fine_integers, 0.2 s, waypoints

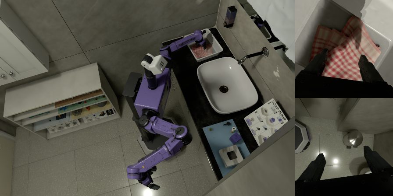R 192 -569 321, 43 1 -90, 65 -70 30, 94. L 284 781 66, 19 27 -94, 83 -56 0, 76. Base. Camera 393 -696 1705, -25 43 -87, 95 27 -14
19222,-56922,32090,26834,11337,6201,9400,28443,78105,6570,-26042,-13880,-4445,7600,0,0,0

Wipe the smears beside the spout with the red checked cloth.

19208,-56976,32090,26837,11328,6206,9400,28623,78883,3447,-25894,-13962,-4605,7600,0,0,-3
